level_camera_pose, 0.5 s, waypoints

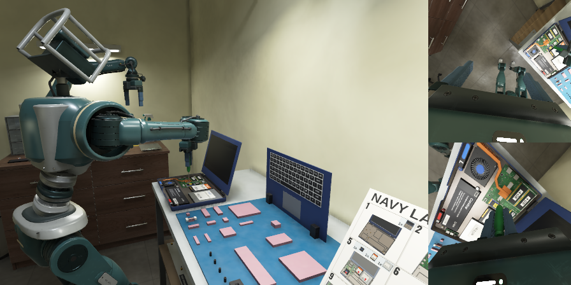R -130 374 1210, 0 100 1, 31 -1 95, 17. L -430 84 1362, 0 100 0, 79 0 -62, 110. Base. Camera 490, 0 21 98, 100 1 0
R467594553500600501531499595017 L392521591500600500579500438110 B500500500

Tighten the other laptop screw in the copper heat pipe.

R467594552500600501600500503000 L393521591
